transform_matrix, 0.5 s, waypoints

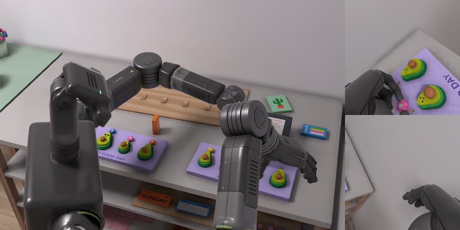R 519 -177 328, 0 0 -100, 100 0 0, 96, tips 15 -12 123, 21 106 124, 4 106 125, -13 107 122, -28 104 102. L 618 145 49, 0 0 -100, -82 57 0, 8, tips 18 -31 106, 19 -62 108, 7 -45 63, -10 -42 56, -22 -42 51. Base. Camera 173 -760 1034, 14 76 -63, 98 -21 -3
right matrix: 0.000 1.000 -0.002 0.519 1.000 0.000 -0.001 -0.177 -0.001 -0.002 -1.000 0.328; gripper: 0.096; thumb: 0.015 -0.012 0.123; index: 0.021 0.106 0.124; middle: 0.004 0.106 0.125; ring: -0.013 0.107 0.122; little: -0.028 0.104 0.102
left matrix: -0.573 -0.820 -0.002 0.618 -0.820 0.573 -0.001 0.145 0.002 0.001 -1.000 0.049; gripper: 0.008; thumb: 0.018 -0.031 0.106; index: 0.019 -0.062 0.108; middle: 0.007 -0.045 0.063; ring: -0.010 -0.042 0.056; little: -0.022 -0.042 0.051
base: 0.000 0.000 0.000

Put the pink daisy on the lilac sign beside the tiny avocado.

right matrix: 0.000 1.000 -0.003 0.519 1.000 0.000 -0.001 -0.177 -0.001 -0.003 -1.000 0.328
left matrix: -0.548 -0.837 -0.006 0.617 -0.837 0.548 -0.001 0.145 0.004 0.004 -1.000 0.023; gripper: 0.000; thumb: 0.018 -0.037 0.104; index: 0.020 -0.054 0.104; middle: 0.007 -0.045 0.062; ring: -0.011 -0.042 0.057; little: -0.021 -0.042 0.051
